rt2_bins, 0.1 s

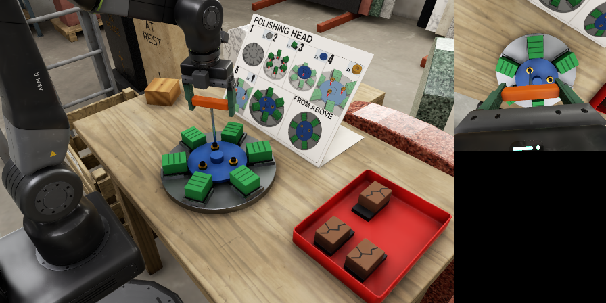R 463 -22 168, 2 0 -100, 52 -86 1, 95. Base. Camera 67 -642 631, 44 63 -64, 79 -61 -6

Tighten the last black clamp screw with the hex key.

0 128 128 128 128 129 172 57 128 128 128
